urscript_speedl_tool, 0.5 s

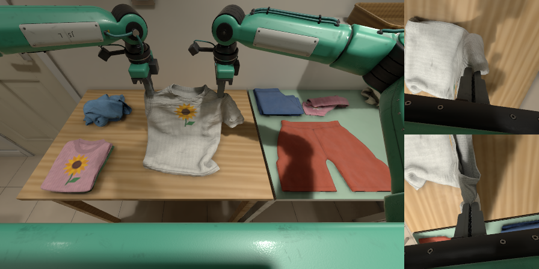R 64 371 464, -1 100 2, 0 -2 100, 2. L -180 370 469, -1 100 4, 0 -4 100, 2. Base. Head 0 53. Camera 592, 0 80 60, 100 0 0

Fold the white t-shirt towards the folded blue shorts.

speedl(in_tool([-0.001, 0.094, 0.098, 0.03, 0.00, 0.00]), a=5) # right
rq_move(254) # right
speedl(in_tool([0.000, 0.092, 0.099, 0.03, 0.00, 0.00]), a=5) # left
rq_move(255) # left
set_base([0.000, 0.000, 0.000])
set_head([0.00, 0.00])
